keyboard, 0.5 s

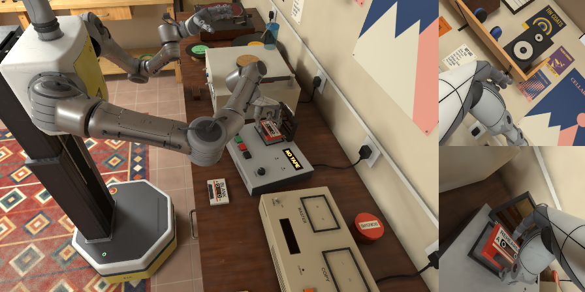R 194 732 783, 13 92 -37, 96 -2 28, 39, tips 13 13 134, 17 88 135, 7 48 68, -11 47 60. L 3 430 1059, 76 -17 -63, -56 30 -77, 104, tips 9 10 133, 25 -112 135, 7 -113 135, -11 -113 131. Camera 826, 0 73 68, 100 0 0

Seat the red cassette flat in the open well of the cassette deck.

R> d1 f16 x15
